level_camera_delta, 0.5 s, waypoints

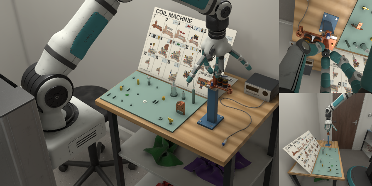R 215 926 1369, 0 100 0, -25 0 97, 17, tips 0 -16 147, 112 -36 129, 10 13 147, -10 13 147, -112 -36 129. Base. Camera 1162, -4 59 81, 100 6 0

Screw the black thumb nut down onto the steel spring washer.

R500500500500500500483t500515493i498501502m492489494r508488493l501500501 B500500500
